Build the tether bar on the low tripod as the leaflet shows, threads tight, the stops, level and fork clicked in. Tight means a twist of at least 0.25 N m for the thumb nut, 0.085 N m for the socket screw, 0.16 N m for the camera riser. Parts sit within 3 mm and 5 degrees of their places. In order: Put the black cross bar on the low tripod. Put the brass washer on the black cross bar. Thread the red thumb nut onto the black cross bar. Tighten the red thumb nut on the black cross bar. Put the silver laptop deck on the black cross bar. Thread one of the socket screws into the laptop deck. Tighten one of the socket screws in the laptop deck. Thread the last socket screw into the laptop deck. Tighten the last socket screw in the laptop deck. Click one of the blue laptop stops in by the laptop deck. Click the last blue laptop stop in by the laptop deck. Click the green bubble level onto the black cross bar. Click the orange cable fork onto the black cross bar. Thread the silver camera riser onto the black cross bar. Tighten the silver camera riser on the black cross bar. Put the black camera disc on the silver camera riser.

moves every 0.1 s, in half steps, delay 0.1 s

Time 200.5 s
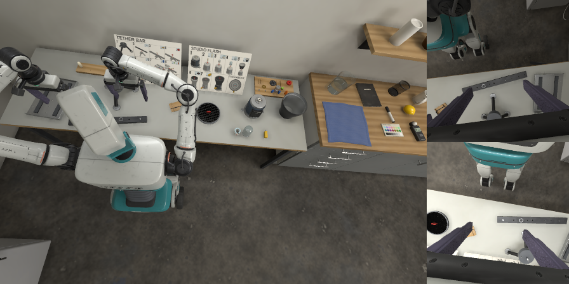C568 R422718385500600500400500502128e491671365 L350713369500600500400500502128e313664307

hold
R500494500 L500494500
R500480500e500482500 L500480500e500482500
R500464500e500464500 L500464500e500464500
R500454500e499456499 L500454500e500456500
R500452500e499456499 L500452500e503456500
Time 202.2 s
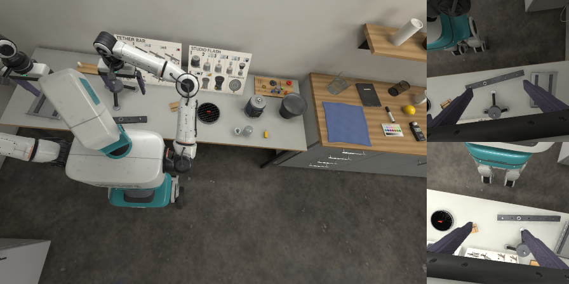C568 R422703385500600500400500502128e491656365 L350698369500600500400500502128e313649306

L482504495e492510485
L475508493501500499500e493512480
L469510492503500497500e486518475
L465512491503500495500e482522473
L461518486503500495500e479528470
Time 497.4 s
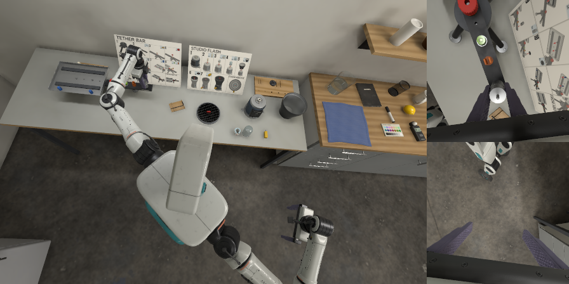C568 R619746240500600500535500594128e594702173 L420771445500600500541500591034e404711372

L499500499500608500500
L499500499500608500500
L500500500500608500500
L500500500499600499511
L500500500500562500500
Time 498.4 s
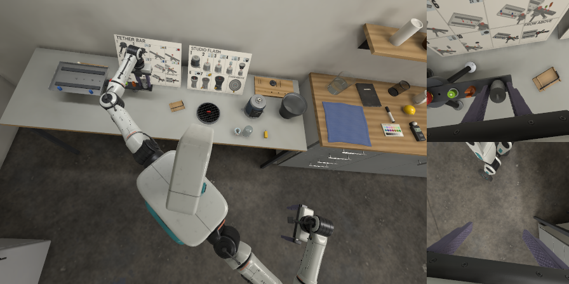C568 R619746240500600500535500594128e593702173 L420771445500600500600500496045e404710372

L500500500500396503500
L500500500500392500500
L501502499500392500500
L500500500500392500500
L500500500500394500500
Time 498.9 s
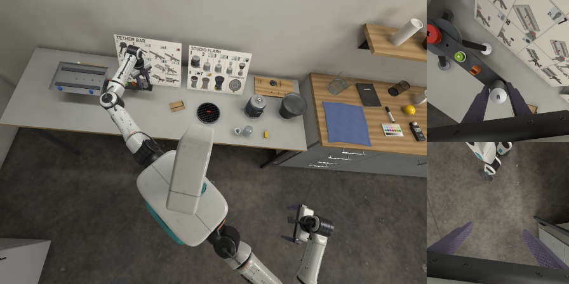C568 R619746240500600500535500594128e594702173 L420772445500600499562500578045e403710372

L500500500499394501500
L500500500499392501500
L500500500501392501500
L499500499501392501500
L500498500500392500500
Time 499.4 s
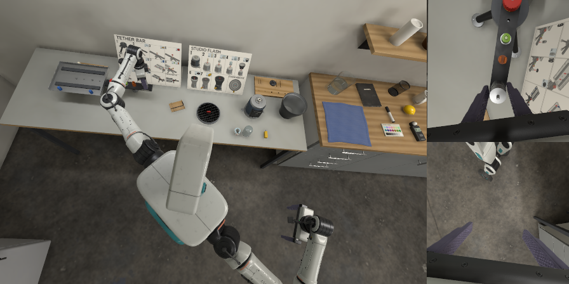C568 R619746240500600500535500594128e594702173 L420772445500600500456500590045e403710372

L500500500500394500500
L500502500500394500500
L500500500500392500500
L501500499500392500500
L500500500500392500500
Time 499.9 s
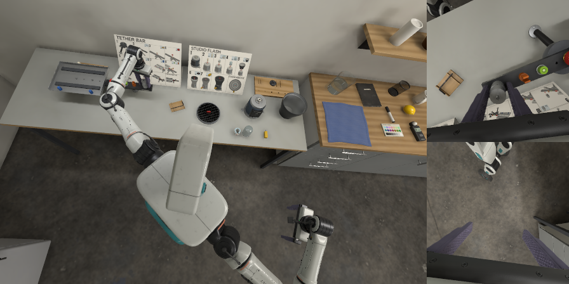C568 R619746240500600500535500594128e594702173 L420772445500600500400500508045e403710372

L500500500500394500500
L500500500500394500500
L500500500500392500500e500500500
L500500500500392500500
L500500500500392500500
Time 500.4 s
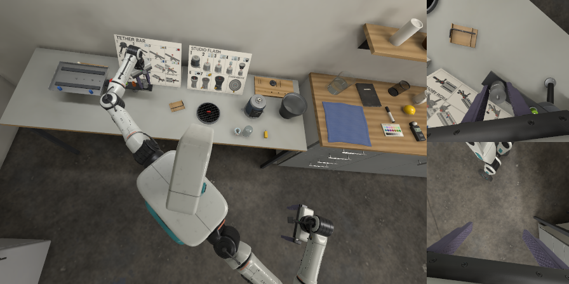C568 R619746240500600500535500594128e594702173 L420772445500600500433500425045e404711372

L500500500500392500500
L500500500500394500500e499498499
L500500500500394500500
L500500500500392500500
L500500500500392500500
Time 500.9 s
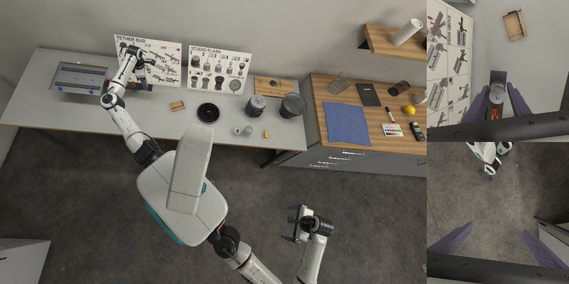C568 R619746240500600500535500594128e594703173 L420771445500600500529500404045e404711372

L500500500500400500500
L500500500500438500500
hold
hold
L500500500500500500460
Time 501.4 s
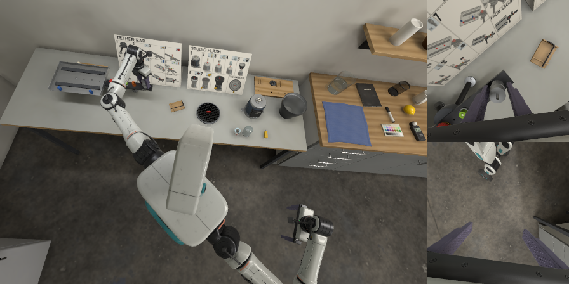C568 R619746240500600500535500594128e594702173 L420771445500600499583499445045e404712372

L500500500500500500460
L500500500500500500460
L503500500500502500466
hold
L503500500500500500500
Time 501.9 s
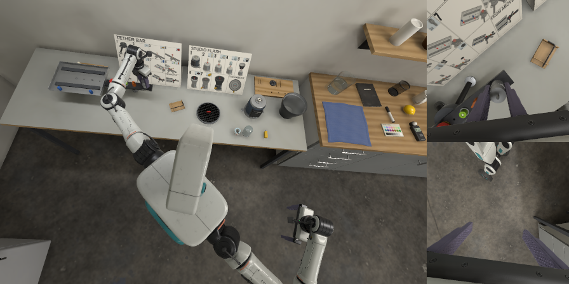C568 R619746240500600500535500594128e594702173 L419771445500600499583500445034e404712372

hold
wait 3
L503500500500546500500
L503500500500592500500
L503500500500608500500
L503500500500608500500
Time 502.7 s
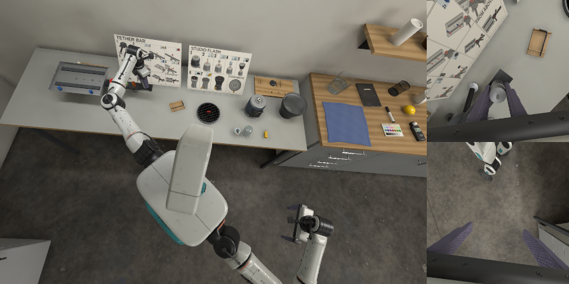C568 R619746240500600500535500594128e594702173 L419772445500600499552500415034e404712372

L503500500499608499500
L504500499499610499500
L503500497499610499500
L503500497499610499500
L503500497499610499500
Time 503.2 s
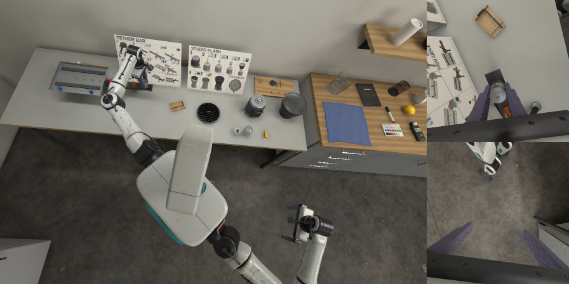C568 R619746240500600500535500594128e594702173 L419772445499600500454500411034e404711372

L503500497499608499500
L503500497499608499500
L502500496499610499500
L502500496499610499500
L502500496497608500500
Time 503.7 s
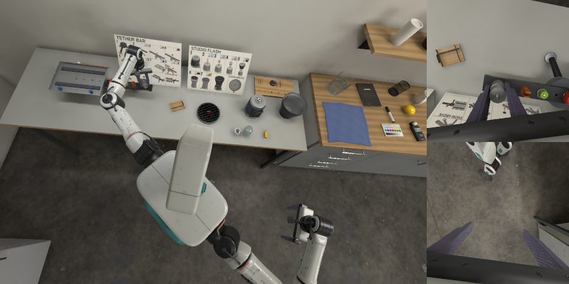C568 R619746240500600500535500594128e594702173 L420772445500600500400500494034e403711372

L502500496497608500500
L502500496497610500500
L499500496497610500500
L499500496497608500500
L499500496497606500500
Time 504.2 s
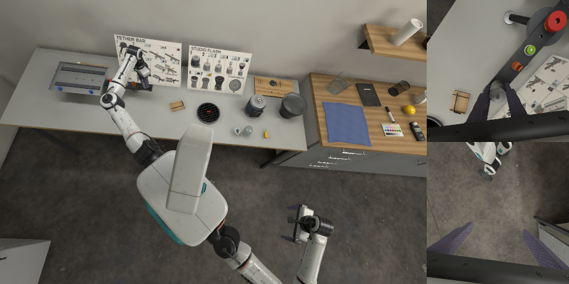C568 R619746240500600500535500594128e594702173 L420772445500600500444500583034e404711372

L499500496497606500500
L500500497497608500500
L499500499499608501500
L499500499500608500500
L499500499500608500500
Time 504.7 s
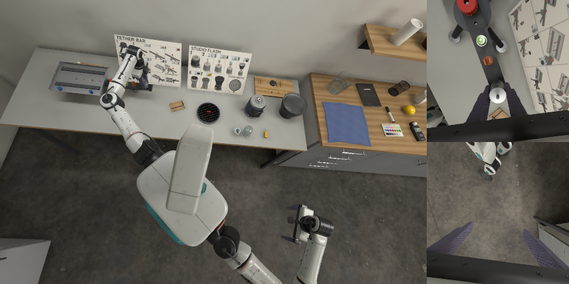C568 R619746240500600500535500594128e594702173 L420772445500600500542500591034e403710372

L499500499499608501500
L500500500500606500500
L500500500500606500500
L500500500500600500511e501496504
L500500500500562500500
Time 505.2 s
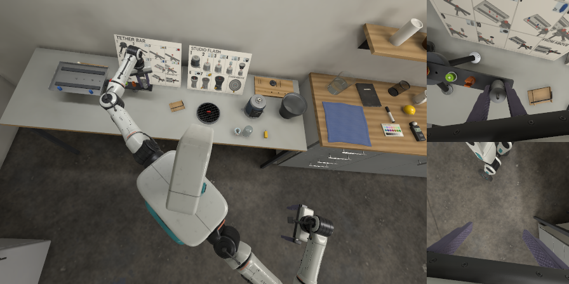C568 R619746240500600500535500594128e594702173 L420772445500600500599500512034e403710372

L500500500500522500500
hold
hold
hold
L500500500500492500500
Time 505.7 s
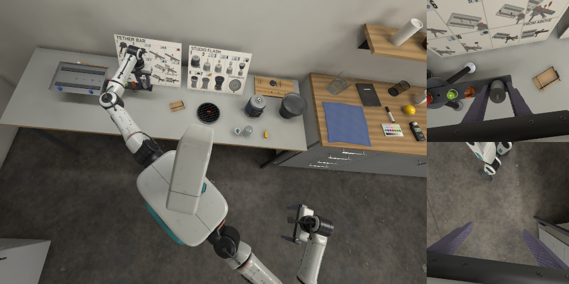C568 R619746240500600500535500594128e593702173 L420772445500600500600500494045e403709372

L500500500499454501500
L500500500499414501500
L500500500500396500500
L500500500501392501500
L500500500501392501500
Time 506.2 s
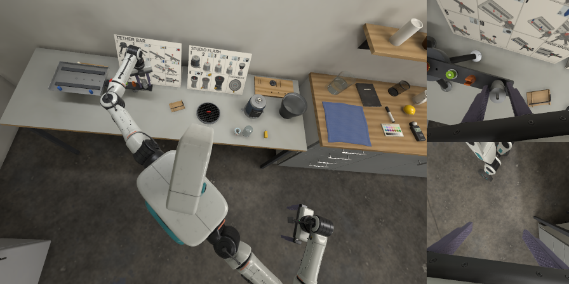C568 R619746240500600500535500594128e594702173 L420772445500600499583500556045e404710372

L500500500500394500500
L500500500500394500500
L500500500500392500500
L500500500500392500500
L500500500500392500500
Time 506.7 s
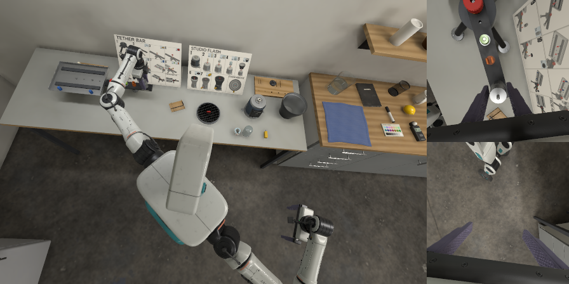C568 R619746240500600500535500594128e593702173 L420772445500600500495500600045e403710372

L500500500499392501500
L500500500499394501500
L500500500500394500500e497492500
L500502497500392500500
L499498499500392500500
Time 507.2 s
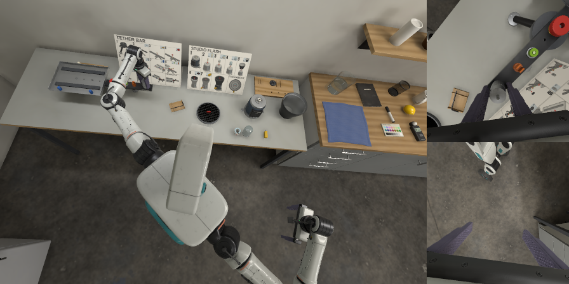C568 R619746240500600500535500594128e594703173 L420772445500600500412500548045e403710372

L500500500500392500500
L500502500499392501500
L500500500500394500500
L501500501500394500500
L500500500500392500500
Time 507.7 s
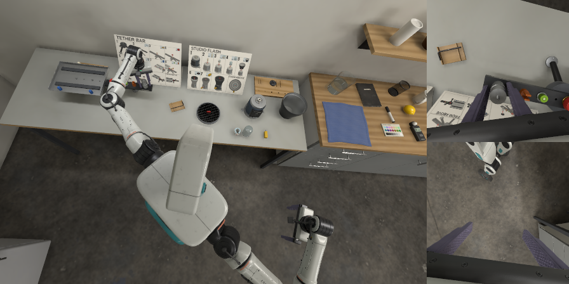C568 R619746240500600500535500594128e594703173 L419772445500600500414500449045e404711372

L501500499500392500500
L500498500501394501500
L500500500500394500500
L500500500500392500500
L500500500500392500500
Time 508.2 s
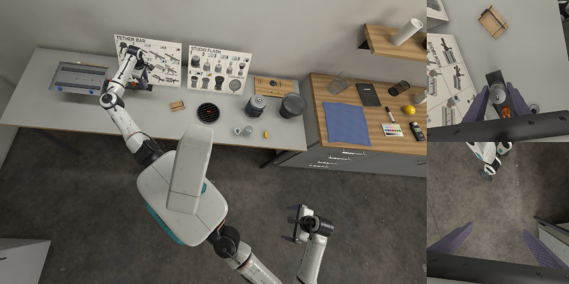C568 R619746240500600500535500594128e594703173 L420772445500600500499500400045e403711372

L500500500500392500500
L500500500500392500500
L500500500499400501500
L499500501500438500500
hold
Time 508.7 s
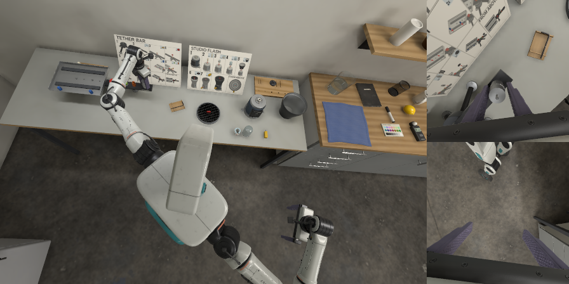C568 R619746240500600500535500594128e594703173 L420772445500600499581499442045e404711372

L500500500500498500500
L500500500500500500460
L501500499500500500460
L500500500500502500460
L500500500500502500461
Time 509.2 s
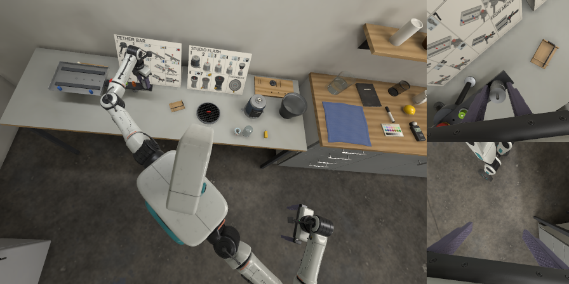C568 R619746240500600500535500594128e594703173 L419772445500600500584500445034e404711372

hold
hold
L501500499500500500500
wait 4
L501500499500546500500
L501500499500592500500
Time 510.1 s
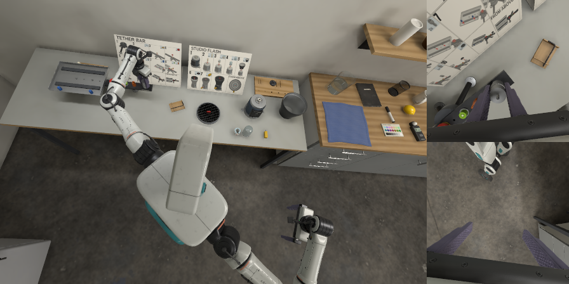C568 R619746240500600500535500594128e594703173 L419772445500600500581500441034e404711372

L501500499500606500500
L501500499500608500500
L501500499499610499500
L501500499499610499500
L501500499499608499500
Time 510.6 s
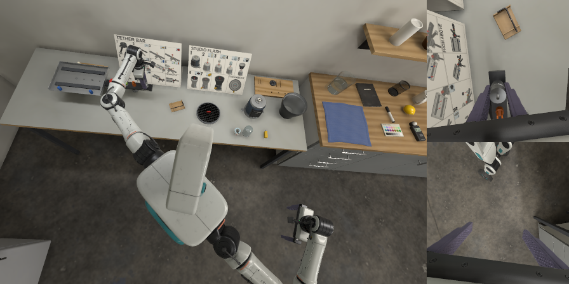C568 R619746240500600500535500594128e594703173 L419772445500600500483500402034e404711372

L503500497499608499500
L503500497499608499500
L503500497499608499500
L502500496499608499500
L502500496499608499500
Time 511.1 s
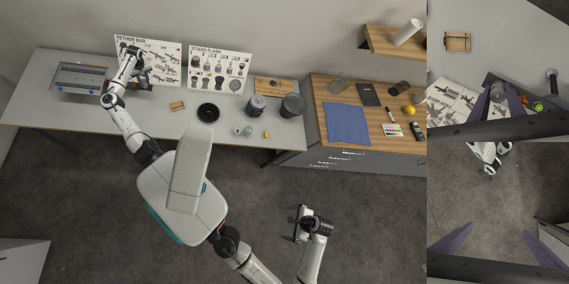C568 R619746240500600500535500594128e594703173 L419772445500600500411500455034e404711372

L502500496499608499500
L502500496499608499500
L502500496497608500500
L500500497497608500500
L500500497499608499500
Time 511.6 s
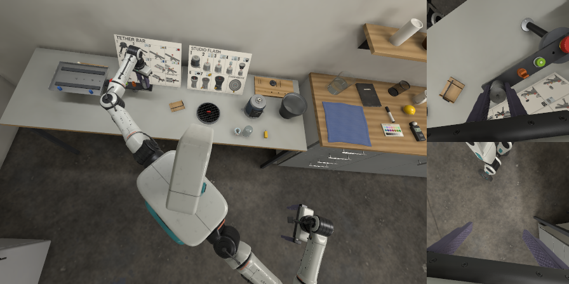C568 R619746240500600500535500594128e594703173 L420772445500600500415500553034e404711372

L500500497499608499500
L500500497497608500500
L500500497497606500500
L500500497499606499500
L499500499499608499500
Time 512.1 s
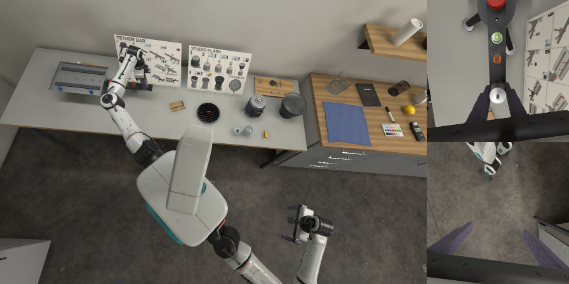C568 R619746240500600500535500594128e594703173 L420772445500600500512500599034e404711372

L499500499500608500500
L499500499500608500500
L499500499497608500500
L500500500500608500500
L500500500500606500500e499490501
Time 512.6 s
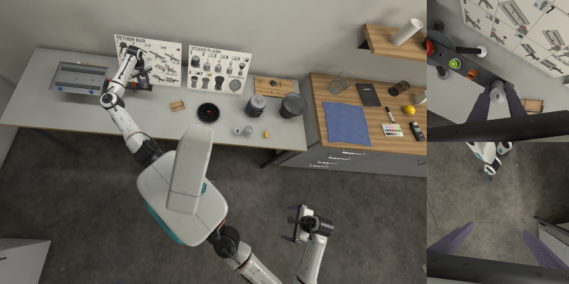C568 R619746240500600500535500594128e594703173 L420772445500600500591500541034e403710372

L500500500500600500511
L500500500500562500500
L500500500500522500500
hold
hold
